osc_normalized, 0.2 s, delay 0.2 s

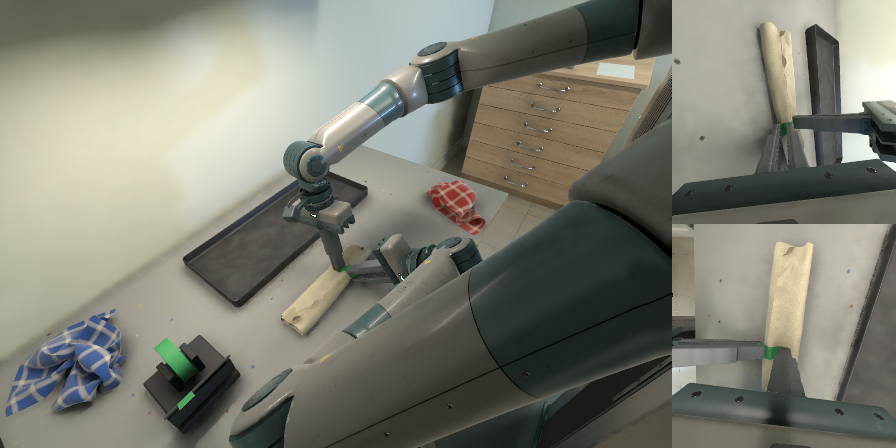R 512 158 807, -24 0 -97, 97 0 -24, 0. L 460 158 809, 77 0 -64, 64 0 77, 10. Base. Camera 194 531 1378, 48 -56 -67, -79 -61 -5

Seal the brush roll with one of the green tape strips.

[0.000, 0.000, 0.000, 0.000, 0.000, 0.000, 1.00, -0.015, 0.001, 0.012, -0.004, 0.003, 0.002, 0.85, 0.000, 0.000, 0.000]
